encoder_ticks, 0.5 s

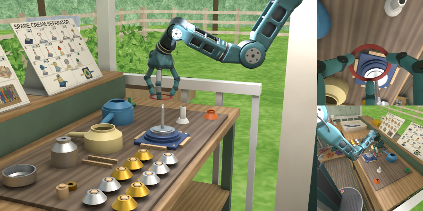R joints -47 22 94 -24 -84 -145, 429 312 157, 0 0 -100, -99 -13 0, 65, tips 0 -41 151, 36 21 153, -35 20 153. Torso joints 811. Base. Camera -604 1316 491, 70 -67 -26, -69 -72 0
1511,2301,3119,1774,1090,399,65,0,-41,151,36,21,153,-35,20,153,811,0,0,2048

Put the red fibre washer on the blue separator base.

1370,2315,3142,1780,1054,380,50,0,-37,151,28,16,151,-27,16,151,811,0,0,2048
